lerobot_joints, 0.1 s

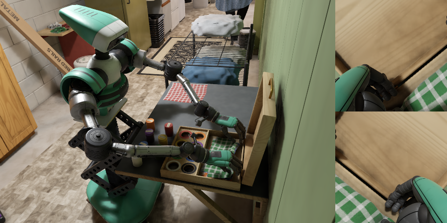R joints 74 53 -82 81 -158 19 -117, 710 -257 47, 47 12 -87, 86 14 48, 20, tips 15 29 124, 21 64 125, 4 65 125, -12 65 121, -28 67 109. L joints 81 9 -92 63 9 -43 83, 715 -64 46, 47 -12 -87, -86 17 -48, 20, tips 15 -30 124, 21 -64 126, 4 -64 125, -13 -65 122, -28 -67 109. Torso joints 217. Base. Camera 726 -1030 837, -28 79 -55, 96 28 -8
{"right_j1.pos": 74.2, "right_j2.pos": 52.7, "right_j3.pos": -81.9, "right_j4.pos": 80.6, "right_j5.pos": -158.0, "right_j6.pos": 18.8, "right_j7.pos": -117.1, "right_grip.pos": 21, "right_thumb_x.pos": 14.9, "right_thumb_y.pos": 29.2, "right_thumb_z.pos": 124.1, "right_index_x.pos": 21.0, "right_index_y.pos": 64.4, "right_index_z.pos": 125.1, "right_middle_x.pos": 3.8, "right_middle_y.pos": 64.5, "right_middle_z.pos": 125.0, "right_ring_x.pos": -12.5, "right_ring_y.pos": 64.9, "right_ring_z.pos": 121.4, "right_little_x.pos": -27.6, "right_little_y.pos": 66.6, "right_little_z.pos": 109.4, "left_j1.pos": 81.0, "left_j2.pos": 9.3, "left_j3.pos": -91.9, "left_j4.pos": 63.3, "left_j5.pos": 8.5, "left_j6.pos": -42.5, "left_j7.pos": 82.9, "left_grip.pos": 21, "left_thumb_x.pos": 14.8, "left_thumb_y.pos": -29.5, "left_thumb_z.pos": 124.3, "left_index_x.pos": 21.2, "left_index_y.pos": -64.4, "left_index_z.pos": 125.5, "left_middle_x.pos": 3.8, "left_middle_y.pos": -64.5, "left_middle_z.pos": 125.2, "left_ring_x.pos": -12.7, "left_ring_y.pos": -65.0, "left_ring_z.pos": 121.6, "left_little_x.pos": -28.0, "left_little_y.pos": -66.6, "left_little_z.pos": 109.1, "t1.pos": 217.1, "forward.pos": 0.0, "left.pos": 0.0, "turn_left.pos": 0.0}

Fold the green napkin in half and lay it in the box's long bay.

{"right_j1.pos": 72.8, "right_j2.pos": 53.0, "right_j3.pos": -79.8, "right_j4.pos": 81.2, "right_j5.pos": -160.8, "right_j6.pos": 18.7, "right_j7.pos": -115.8, "right_grip.pos": 21, "right_thumb_x.pos": 14.8, "right_thumb_y.pos": 29.0, "right_thumb_z.pos": 124.0, "right_index_x.pos": 21.0, "right_index_y.pos": 64.4, "right_index_z.pos": 125.0, "right_middle_x.pos": 3.8, "right_middle_y.pos": 64.2, "right_middle_z.pos": 124.9, "right_ring_x.pos": -12.5, "right_ring_y.pos": 65.1, "right_ring_z.pos": 121.4, "right_little_x.pos": -27.5, "right_little_y.pos": 66.1, "right_little_z.pos": 109.3, "left_j1.pos": 81.0, "left_j2.pos": 9.5, "left_j3.pos": -91.5, "left_j4.pos": 63.7, "left_j5.pos": 7.2, "left_j6.pos": -42.6, "left_j7.pos": 83.7, "left_grip.pos": 21, "left_thumb_x.pos": 15.4, "left_thumb_y.pos": -29.7, "left_thumb_z.pos": 125.0, "left_index_x.pos": 21.2, "left_index_y.pos": -63.8, "left_index_z.pos": 125.4, "left_middle_x.pos": 3.9, "left_middle_y.pos": -64.0, "left_middle_z.pos": 125.2, "left_ring_x.pos": -12.7, "left_ring_y.pos": -64.2, "left_ring_z.pos": 121.6, "left_little_x.pos": -28.0, "left_little_y.pos": -65.8, "left_little_z.pos": 109.1, "t1.pos": 217.1, "forward.pos": 0.0, "left.pos": -0.1, "turn_left.pos": 0.0}
